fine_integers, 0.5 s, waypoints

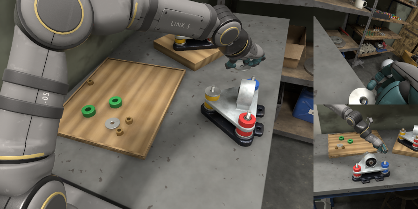R 613 -204 130, 35 21 -91, 51 -86 0, 24, tips 13 14 91, 13 63 92, 5 38 53. Base. Camera 12 -246 516, 66 34 -67, 41 -91 -6
61325,-20429,13010,-28657,-7870,-6077,2382,1331,1403,9088,1340,6337,9173,523,3754,5282,0,0,0

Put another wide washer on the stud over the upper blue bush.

63209,-23886,10411,-29399,-5953,-6270,884,1234,1903,8988,1440,5737,8972,520,3754,5332,-15,-5,-2
